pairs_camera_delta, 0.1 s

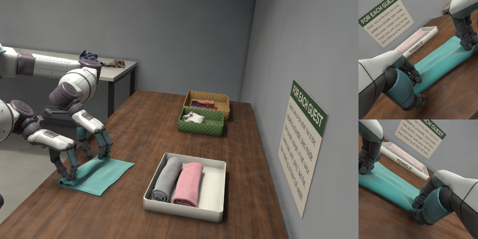R -362 180 1108, 22 95 21, 94 -14 -32, 1, tips 19 43 153, 30 64 155, 6 65 154. L -319 130 1280, 10 96 28, -93 -1 38, 32, tips 21 -32 153, 30 -84 154, 6 -84 155. Base. Camera 1402, 9 -94 -33

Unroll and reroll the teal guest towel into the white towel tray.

R: position x=+0 y=+1 z=+0 grip=-1 thumb thumb_x=+4 thumb_y=+16 thumb_z=-4 index index_x=-1 index_y=-12 index_z=-5 middle middle_x=+1 middle_y=-4 middle_z=-1 | L: position x=+3 y=+2 z=-1 rotation rx=+0.1 ry=-0.1 rz=+0.2 grip=-8 thumb thumb_x=+0 thumb_y=-5 thumb_z=+0 index index_x=+0 index_y=+5 index_z=+0 middle middle_x=+0 middle_y=+5 middle_z=+0 | base forward=+0 left=+0 turn_left=+0.0
